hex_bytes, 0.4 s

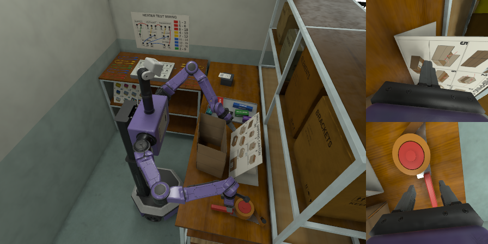R 251 1169 485, 16 99 -3, -28 1 -96, 60. L 362 1161 1041, 63 66 -41, 55 -75 -36, 0. Base. Camera 1276, -1 72 69, 100 1 0

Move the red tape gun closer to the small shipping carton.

80D80B84B80D7F77C85CA800800800800800800FFF800800800
